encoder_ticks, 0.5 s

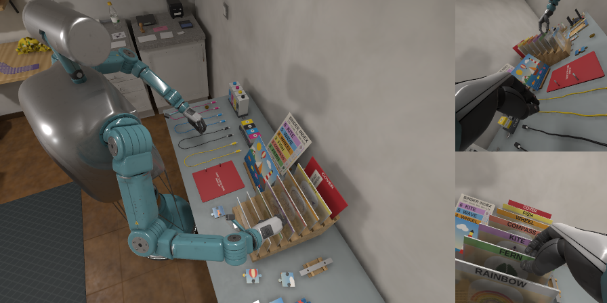R joints -26 26 62 98 82 -54 -21, 283 -615 216, 54 20 -82, 77 -51 38, 16, tips 15 31 124, 21 62 125, 4 62 125. L joints 67 29 -107 94 46 -5 18, 402 -34 122, 11 -36 -93, -27 89 -37, 0, tips 15 -41 124, 21 -51 125, 4 -49 125. Torso joints 474. Base. Camera -35 -711 1020, 41 43 -80, 74 -67 1
1755,2343,2753,3158,2985,1431,1804,16,15,31,124,21,62,125,4,62,125,2805,2375,825,3114,2577,1991,2250,0,15,-41,124,21,-51,125,4,-49,125,474,0,0,2048

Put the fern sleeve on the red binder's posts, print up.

1768,2331,2738,3128,2992,1444,1760,2,15,36,124,21,53,125,4,52,125,2805,2375,825,3114,2577,1991,2250,0,16,-45,123,21,-48,124,4,-49,126,474,0,0,2048
